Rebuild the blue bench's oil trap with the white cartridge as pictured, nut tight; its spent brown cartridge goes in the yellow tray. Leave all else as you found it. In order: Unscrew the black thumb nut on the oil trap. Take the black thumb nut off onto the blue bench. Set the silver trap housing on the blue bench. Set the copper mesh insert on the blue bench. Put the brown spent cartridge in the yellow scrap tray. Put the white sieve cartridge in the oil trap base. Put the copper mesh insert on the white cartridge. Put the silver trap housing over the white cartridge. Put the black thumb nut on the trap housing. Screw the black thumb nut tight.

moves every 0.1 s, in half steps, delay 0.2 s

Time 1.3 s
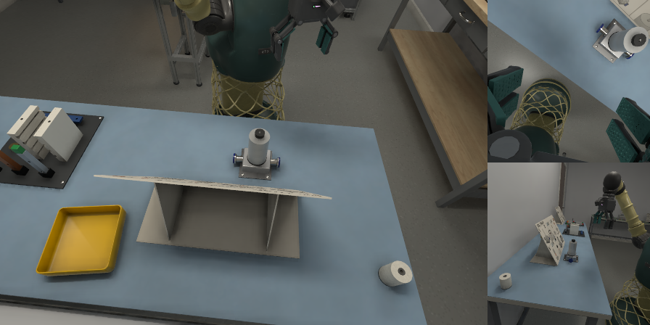C557 R539590390501600500403501474112e432525444

hold
B505500501
B516500503
R502502496 B531500506
B544500508
B552500510
B554501511
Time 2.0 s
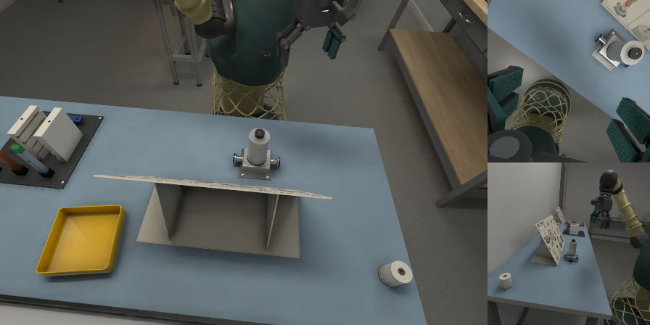C557 R546590375501600500404501473112e437525430

B553501511
B546500507
B534500505
B519500504
hold
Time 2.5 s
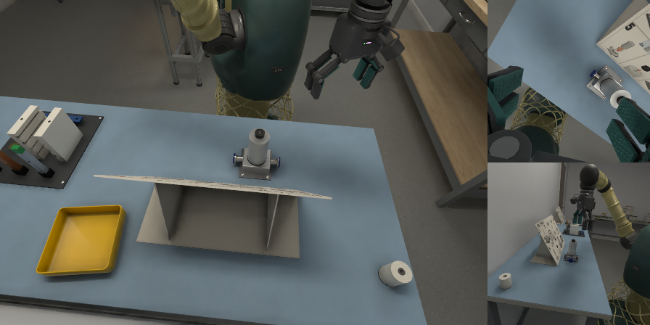C557 R558590353501600501405501470112e448525404

hold
hold
hold
hold
hold
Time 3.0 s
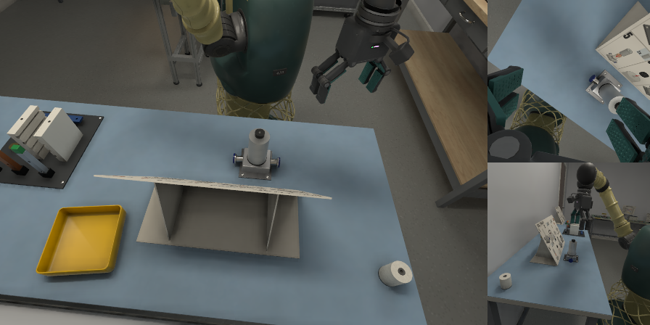C557 R558590353501600500405501470112e449525402

R483502500500536500460
R461506501500574500460e486472546
R437510505500598500460e474468563
R418516502500610500460e469466576
R408526502500614500475e472466581
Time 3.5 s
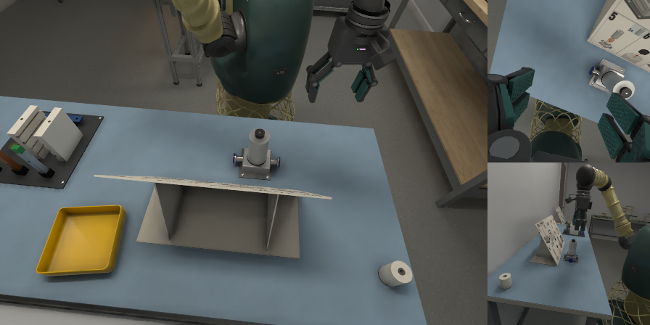C557 R550591354501600500401501517070e445521411

R408532502500614503500e480466583
R418536502500606503500e495468575
R430538501500596503500e488482553
R437546501498594501500e467504519
R443558499498596501500e456518497
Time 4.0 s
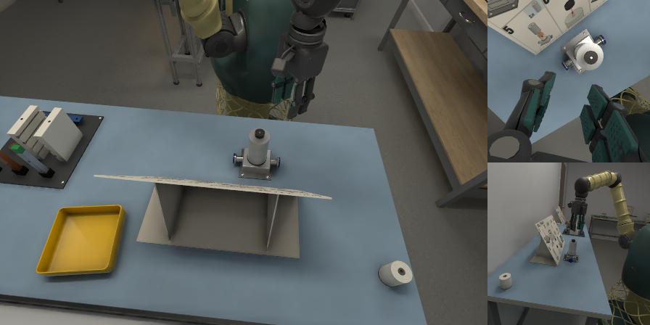C557 R528600354501600500462500593046e440513430

R450566499500598500500e467518492
R470568502500594500500e495504496
R487564502500578503500e522490499
R496552501500542503500e524492495
R500538500e511500492
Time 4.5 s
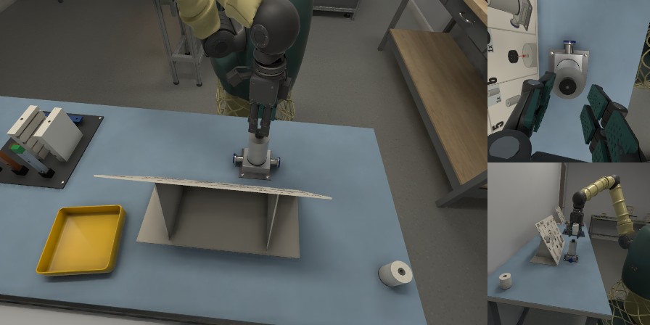C557 R517618354500600500545500589046e435515429

R500518500
R501504502500500500500
R501498502
hold
hold
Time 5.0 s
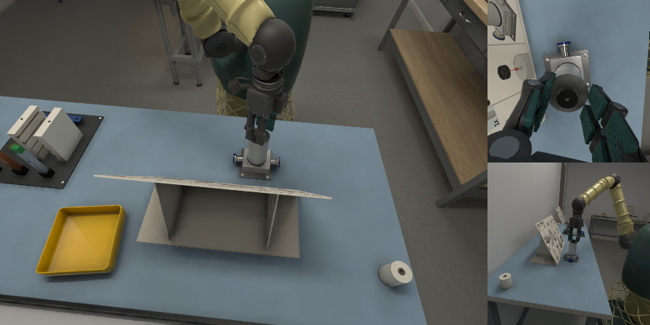C557 R517623354500600500550500586046e437515428

hold
R503500500
hold
R502498499
hold
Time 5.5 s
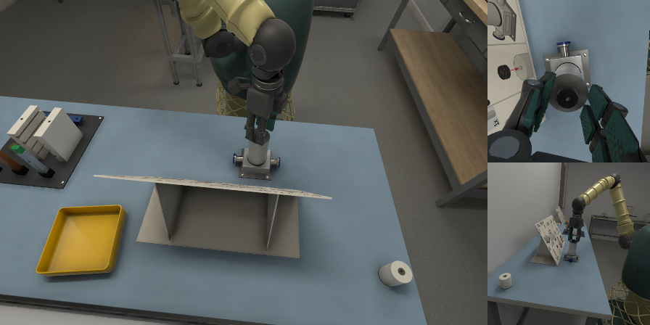C557 R517623354500600500550500587046e437515428

hold
R501500502500500500468
hold
hold
hold
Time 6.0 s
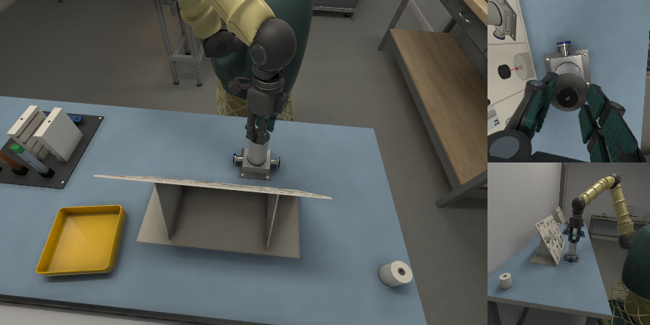C557 R516623353500600500550500586024e437515428

R502500503500498500500
R502500503500464500500e470520482
R501500502500416500500e435546458
R501500502502388499500e421564444
R501500502503382498500e424570441
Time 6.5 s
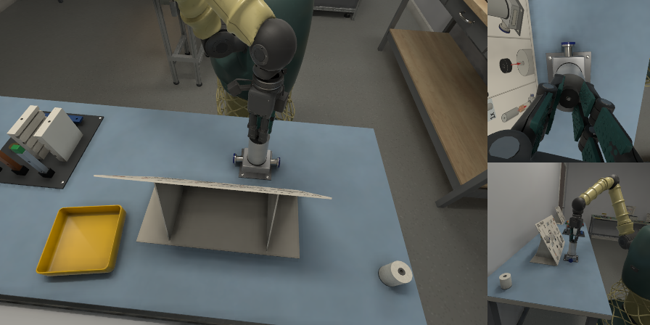C557 R516623353499600499522501597023e431519424

R503500500503380498500e432572443
R503500500502380499500e440570447
R503500500502382499500e451568452
R503500500502384499500e459564456
R503500500502386499500
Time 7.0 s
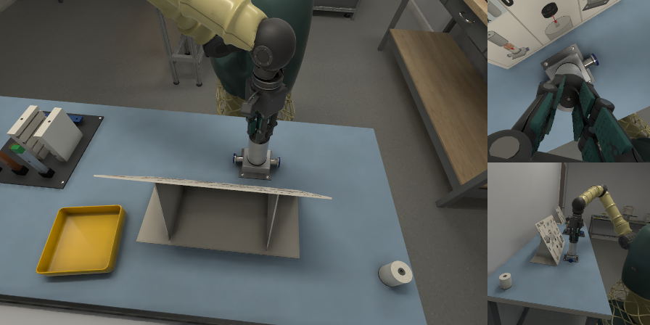C557 R516623353500600499416500554022e414537410

R503500500502386499500e470556462
R503500500502388499500
R503500500502390499500e480550468
R503500500500392500500
R503500500500392500500e483544473
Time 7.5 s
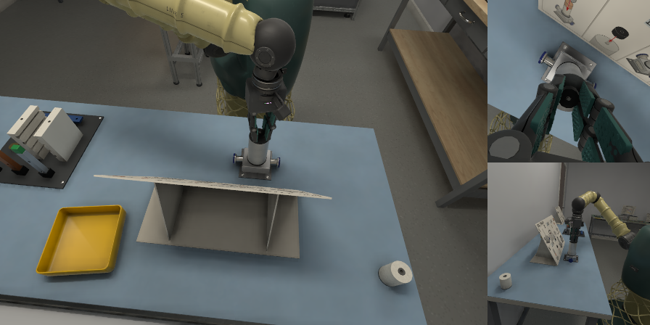C557 R516622353500600500412500453022e407551401

R503500500500392500500
R503500500502394499500e488540477
R503500500503392500500
R503500500502392499500e492536479
R503500500500392500500
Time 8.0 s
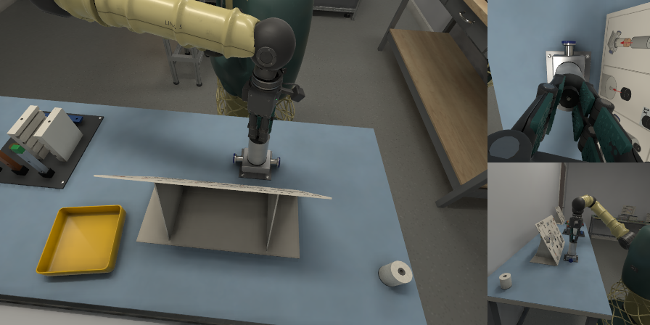C557 R516622353500600500493500400022e404561394

R503500500500392500500e493534480
R503502500502394499500
R503502500502396499500
R503502500500398500500e497528485
R503502500500398500500
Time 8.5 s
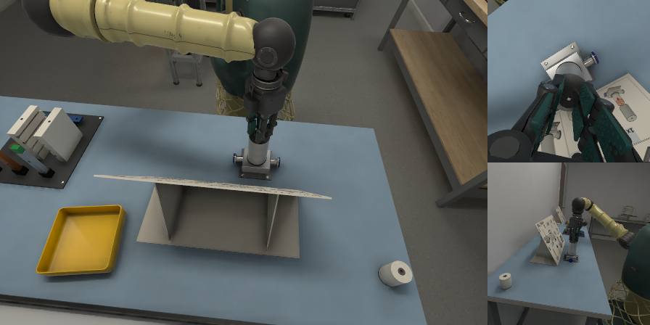C557 R516622353500600500574500433022e402569390

R503502500501398502500e498528484
R503502500501396502500
R503502500503396500500
R503502500502396499500e500524486
R503502500500396500500
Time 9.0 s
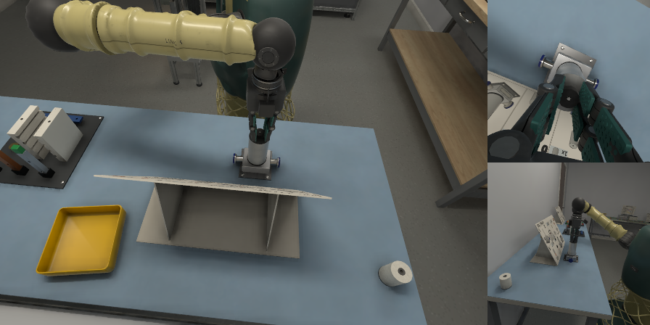C557 R516622353500600500595500533022e402576386

R503502500500396500500e501524487
R503502500500410500500
R503502500500450500500
hold
R503502500500498500500
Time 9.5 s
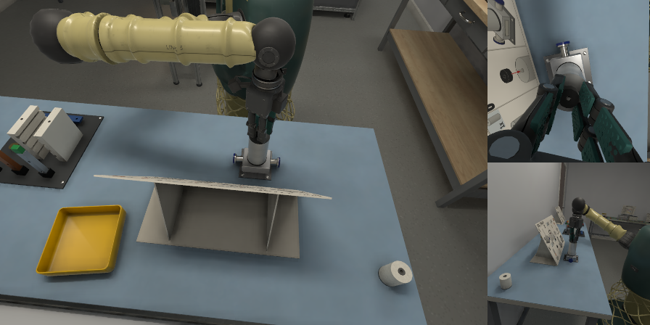C557 R516622353500600499551500586022e401581384

hold
hold
R503502500502502499515
hold
R503502500500500500500
hold
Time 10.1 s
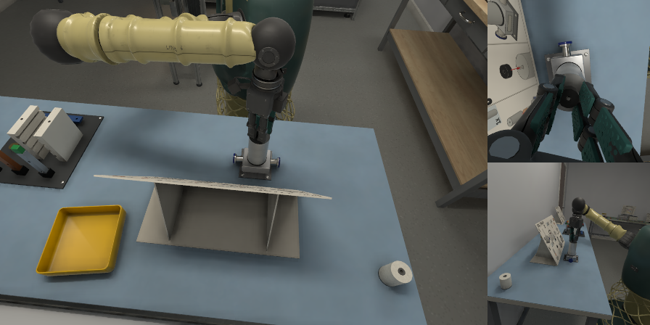C557 R516622353500600500550500587030e401581383

R501500502500508500500
R501500502500534500500
R501500502500562500500e501490504
R501500502500584500500
R500500500500596500500
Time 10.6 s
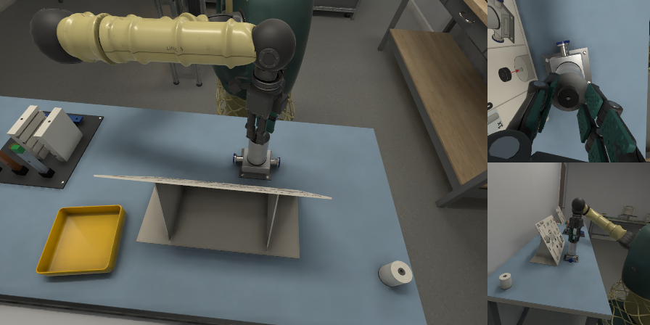C557 R517623353500600500570500572037e401580384

R500498500500602500500e501480512
R501498502498604501500
R501500502498602501500e503480510
R501498502500602500500
R500500500499604498500
